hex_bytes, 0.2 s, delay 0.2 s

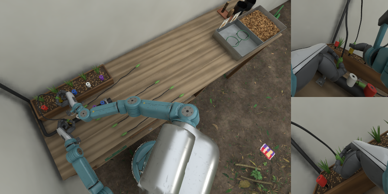R -474 917 335, -98 22 1, -1 -10 99, 1, tips 20 36 105, 19 58 108, 6 45 63. L -401 979 224, 10 34 93, 96 20 -18, 1, tips 22 -35 105, 19 -58 107, 6 -45 62. Base. Camera 1047, 6 93 36, 100 -7 0

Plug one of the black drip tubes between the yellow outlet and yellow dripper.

7EE8028008057FB7D0FFF8008008008008008008008008007EF7FC810809806810FF8800800800800800800800800800800800800
